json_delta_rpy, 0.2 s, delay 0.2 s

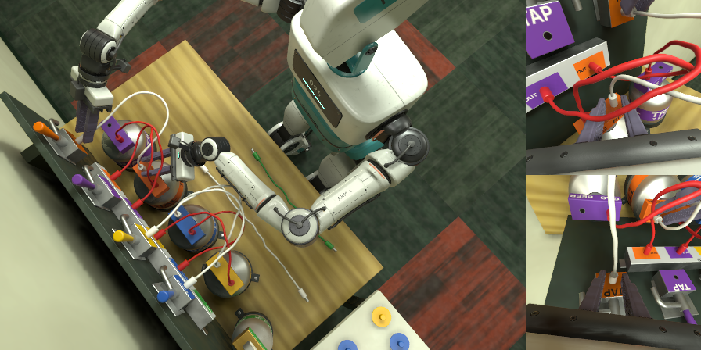R 701 -248 357, 62 25 -75, -13 97 21, 32. L 618 -128 229, 74 -40 -55, -47 -88 1, 32. Base. Camera 485 299 1354, -12 -20 -97, -85 53 0

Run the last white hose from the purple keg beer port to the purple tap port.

{"right": {"position": {"x": -20.7, "y": -7.5, "z": 36.5}, "rotation": {"roll": -1.2, "pitch": 0.6, "yaw": -1.8}}, "left": {"position": {"x": -38.5, "y": 11.4, "z": 20.6}, "rotation": {"roll": 3.3, "pitch": 1.1, "yaw": -0.5}}}
